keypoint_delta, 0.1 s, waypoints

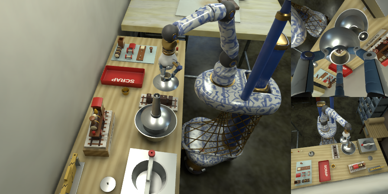R 104 813 885, 0 100 -1, -100 0 -5, 45, tips 0 -29 146, 27 16 146, -26 16 146. Base. Camera 1212, 0 74 67, 100 1 0

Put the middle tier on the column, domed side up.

R476500459486499498514499500t500531485i462476475m536478476 B500500500
